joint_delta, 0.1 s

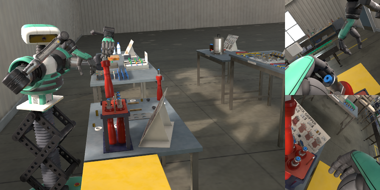R joints 98 70 -54 127 88 -94 43, 396 -205 491, 1 -1 -100, 97 24 0, 38, tips 15 20 125, 21 73 126, 4 73 126, -12 74 122, -28 76 109. L joints 79 34 -35 103 102 -80 -4, 433 21 547, -3 -40 -92, -30 88 -37, 21, tips 14 -30 124, 21 -66 125, 4 -65 125, -13 -61 122, -28 -62 110. Torso joints 289. Base. Camera 977 -1678 799, -18 94 -28, 98 17 -5

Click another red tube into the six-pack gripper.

R500500500501500499501501t500500500m500500500r500500500l500500500 L458513498528487522488485t503477492i499514496m500507497r500500500l500500500 B500500500
